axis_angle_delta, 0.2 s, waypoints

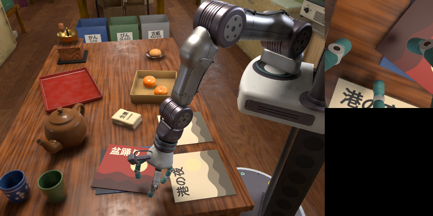R 289 420 45, 17 32 -93, 48 -85 -20, 69, tips 0 -41 123, 36 21 123, -36 21 123. Camera 51 795 636, 38 -71 -60, -89 -46 -1

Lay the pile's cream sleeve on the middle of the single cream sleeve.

position: -0.7 -0.3 2.4; rotation: -0.10 -0.10 0.99 0.4; gripper: 6.9; thumb: 0.0 -0.1 0.0; index: 0.1 0.0 0.0; middle: 0.0 0.0 0.0
